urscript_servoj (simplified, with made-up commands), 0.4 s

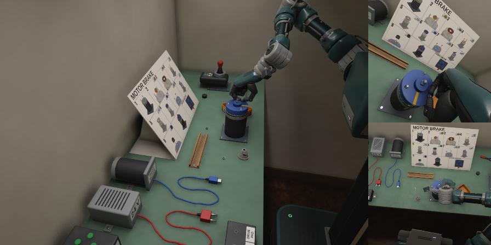R joints 120 42 -113 133 68 -78 102, 447 -72 139, -1 1 -100, 99 -14 -1, 0, tips 16 36 106, 18 57 108, 6 43 71, -10 40 64, -21 39 57. Torso joints 615. Base. Camera 422 813 682, 23 -77 -59, -96 -26 -4
servoj([2.0887, 0.7281, -1.9704, 2.3243, 1.1808, -1.3684, 1.7846])
rq_move(255)
set_thumb([0.016, 0.036, 0.106])
set_index([0.018, 0.057, 0.108])
set_middle([0.006, 0.043, 0.071])
set_ring([-0.010, 0.040, 0.064])
set_little([-0.021, 0.039, 0.057])
set_torso([0.615])
set_base([0.000, 0.000, 0.0000])

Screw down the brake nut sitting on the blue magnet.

servoj([2.0937, 0.4123, -1.9894, 2.0768, 1.6028, -1.7551, 2.6508])
rq_move(253)
set_thumb([0.019, 0.045, 0.101])
set_index([0.020, 0.048, 0.103])
set_middle([0.006, 0.043, 0.068])
set_ring([-0.010, 0.041, 0.060])
set_little([-0.021, 0.040, 0.054])
set_base([0.000, 0.000, 0.0004])
